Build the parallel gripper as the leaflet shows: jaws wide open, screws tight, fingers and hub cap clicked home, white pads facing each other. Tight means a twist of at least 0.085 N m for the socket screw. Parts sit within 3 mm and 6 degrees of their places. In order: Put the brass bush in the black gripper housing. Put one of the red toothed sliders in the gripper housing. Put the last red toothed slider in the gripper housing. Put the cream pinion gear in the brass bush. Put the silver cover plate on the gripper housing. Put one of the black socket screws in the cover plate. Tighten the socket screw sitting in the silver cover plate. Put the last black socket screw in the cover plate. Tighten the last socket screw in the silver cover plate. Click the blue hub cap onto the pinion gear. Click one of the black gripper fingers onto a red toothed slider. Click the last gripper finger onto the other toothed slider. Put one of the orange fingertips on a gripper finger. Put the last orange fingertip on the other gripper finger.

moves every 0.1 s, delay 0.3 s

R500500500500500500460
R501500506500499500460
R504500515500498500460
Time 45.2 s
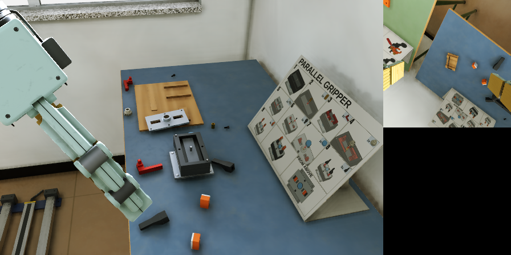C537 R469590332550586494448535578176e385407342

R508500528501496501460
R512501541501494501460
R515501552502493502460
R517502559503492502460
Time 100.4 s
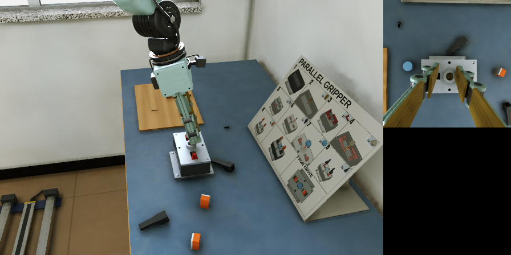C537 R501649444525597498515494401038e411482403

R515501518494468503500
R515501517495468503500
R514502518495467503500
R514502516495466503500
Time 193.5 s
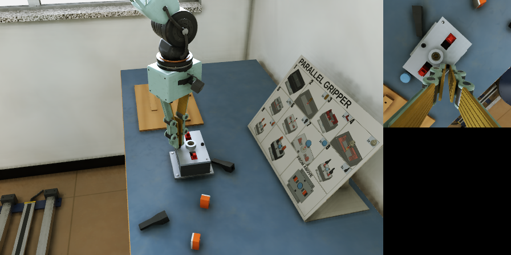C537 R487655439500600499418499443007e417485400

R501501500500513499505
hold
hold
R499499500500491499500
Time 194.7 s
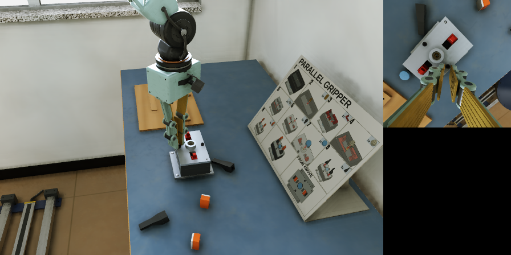C537 R486655439501600500444500417013e416484400

R499500496500461500500
R500500496500461500500
R501500496500461500500
R502500497500462500500
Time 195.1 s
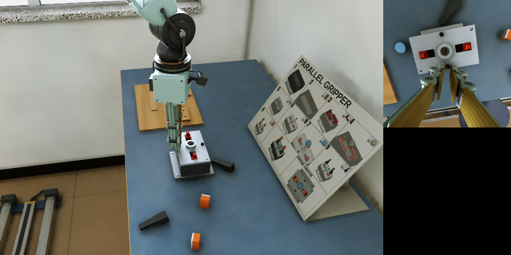C537 R486656437500600500501500400013e416483399

R502500497500462500500
R502500496500461500500
R503500497500461499500
R504500498499462499500
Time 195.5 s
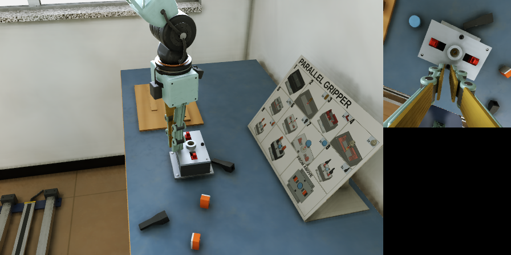C537 R486656435500600501558501419013e416483398

R504499498499461500500
R504500498500461500500
R504501499500462500500
R503500500500463500487
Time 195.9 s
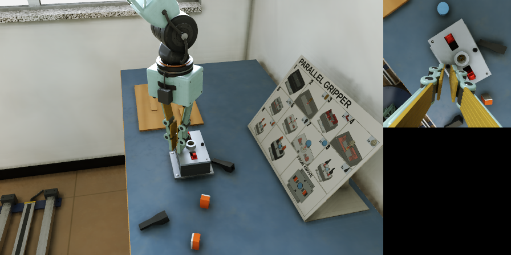C537 R488655434500600500594500467013e417484397

R503500501500475500500
R501500500500490500500
hold
hold
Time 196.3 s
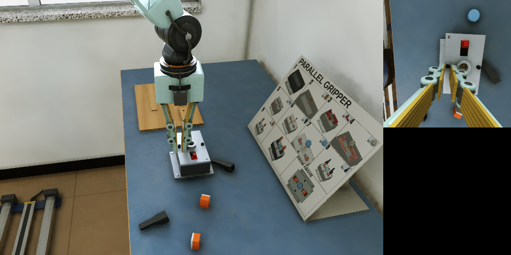C537 R489655434500600500598500517008e418484397

hold
R498500500500517500500
R496500500500534500500
R496500501500539500500
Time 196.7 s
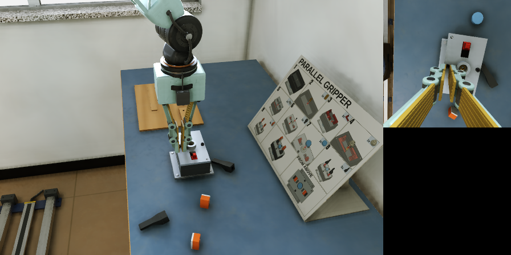C537 R489655434500600500598500519007e418484397

R496500501500539501500
R497500502501539501500
R497501502501539501500
R497500503501538501500
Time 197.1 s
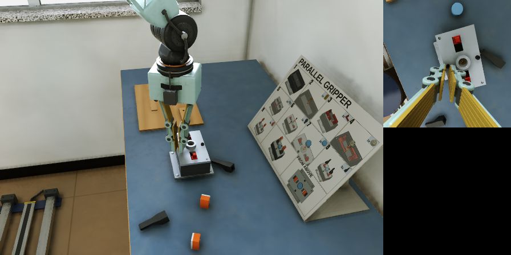C537 R487655434501600499593499463007e416483397

R498500503501538501500
R498500503501539501500
R499500504501539501500
R499500504501539500500
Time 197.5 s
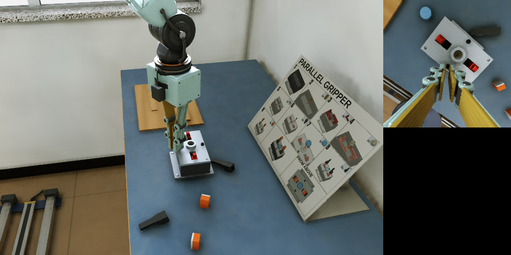C537 R486655435501600500556499417007e416483398

R500501504501538500500
R501500504501538500500
R501500504501539500500
R502501504501539500500
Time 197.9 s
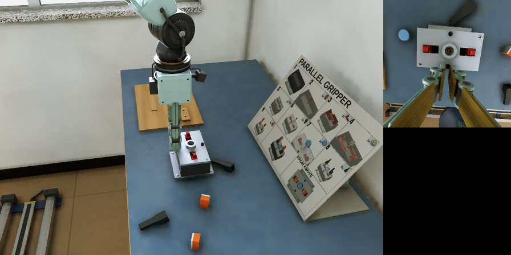C537 R486656437501600499498499400007e416484399

R502500503501539500500
R503500503501539500500
R503501502501539499500
R503501502500538499500
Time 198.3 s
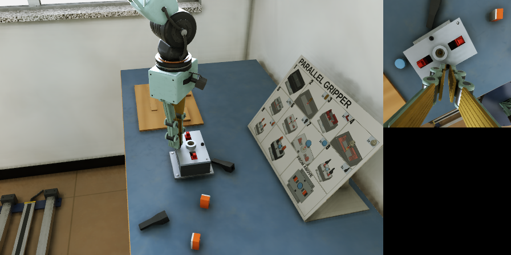C537 R486656439499600499441499419007e416484400

R504501501500538499500
R503501501501533499510
R502500500501517499505
hold
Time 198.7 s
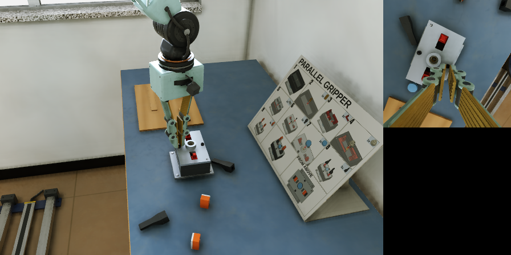C537 R488656440499600499406499467007e417485401

R500501500
R499500500500493500500
R498500499500478500500
R497500499500466500500
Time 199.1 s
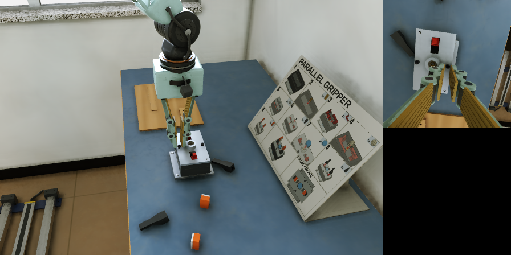C537 R488656440500600500402500482012e417485400

R497500499500461500500
R497500498500460500500
R497500497500461500500
R498500496500462500500
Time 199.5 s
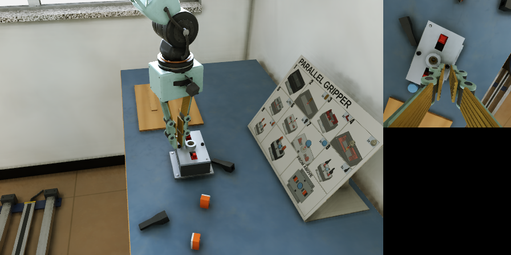C537 R487656439500600500420500440013e417485400

R498500496500461500500
R499500496500461500500
R499500496500461500500
R500500496500461500500
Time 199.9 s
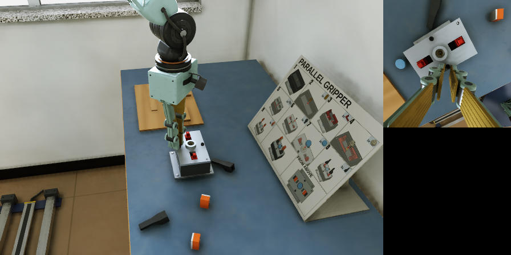C537 R486656438500600500469500405013e416484399

R501500496500462500500
R502500497499462500500
R502500497499461500500
R502500497500461500500
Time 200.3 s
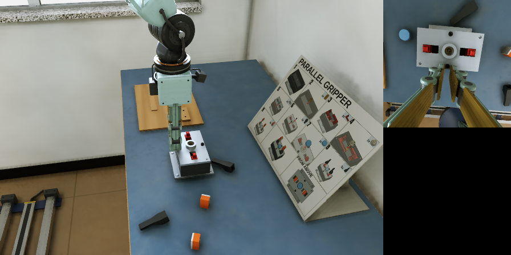C537 R486656436500600500528500404013e416483398

R503500497500461500500
R503500497500461500500
R503500498500462500500
R504500498500462500500
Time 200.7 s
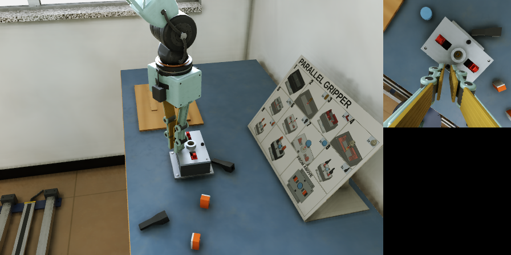C537 R487656435500600500578500437013e417483397

R504500499500461500500
R504500500500461500487
R503500501500472500500
R501500501500488499500
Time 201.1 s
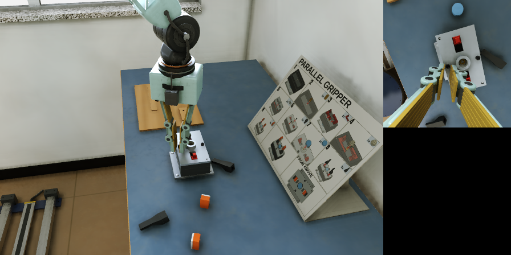C537 R488656434500600500600500493012e418484397

R500501500
hold
R499501500500511500500
R497501500500527500500
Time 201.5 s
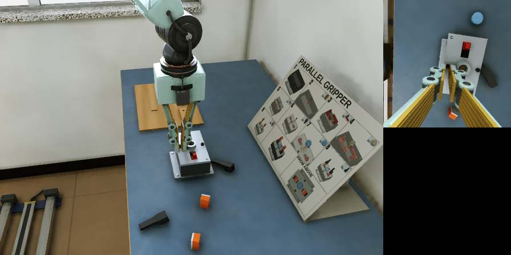C537 R489656434500600500598499519007e418484397

R496501500500537501500
R496501501500539501500
R496501501500539501500
R497501502500539501500
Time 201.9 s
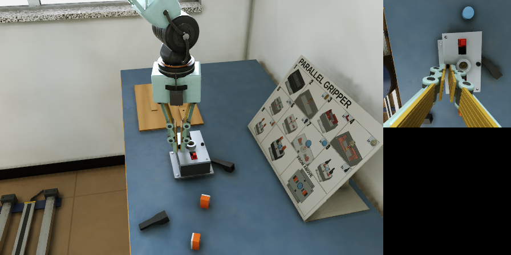C537 R488656434501600500599499484007e417483397

R497501502501539501500
R497501503501539501500
R498501503501539501500
R498501503501539501500
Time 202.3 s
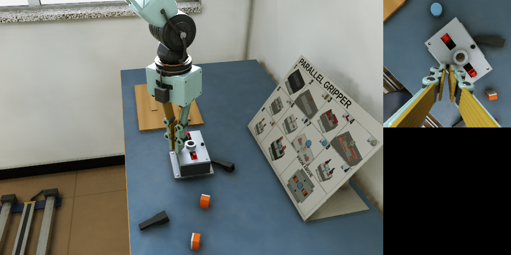C537 R486656435501600499572499430007e416483398

R499501504501538501500
R499501504501538501500
R500501504501539501500
R501501504501539500500
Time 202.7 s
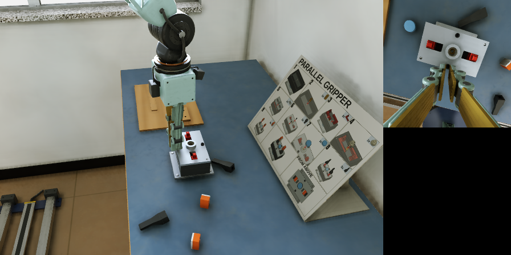C537 R486656436501600499519499402007e416483399

R501501504501539500500
R502501503501539500500
R502501503501539500500
R503501503500538500500
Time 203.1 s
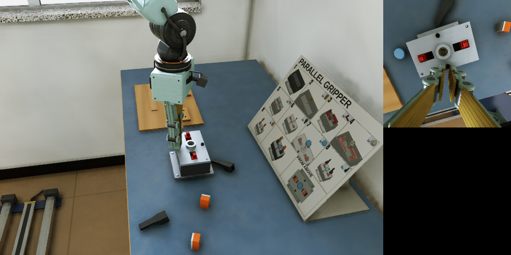C537 R486656438500600499460499409007e416484400

R503501502500538499500
R503501502501539499500
R503501501501537499500
R502501500501524500500
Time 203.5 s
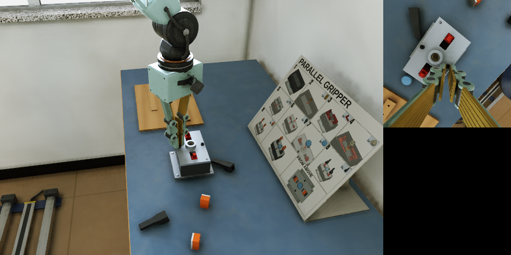C537 R487656439499600499415499448007e417485401

R501501500
hold
hold
R500501500500500500510
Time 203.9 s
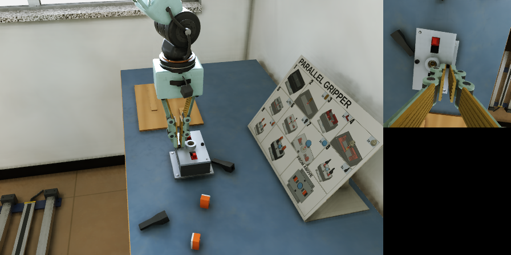C537 R488656440500600500402500482007e417485400

R500501500500500500505
hold
R500501500500499500500
R499500500500492500500
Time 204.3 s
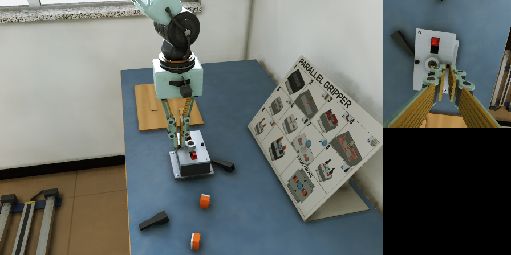C537 R488656440500600500402500482008e417485400

R498499499500476500500
R497500499500464500500
R497500498500461500500
R497500498500461500500
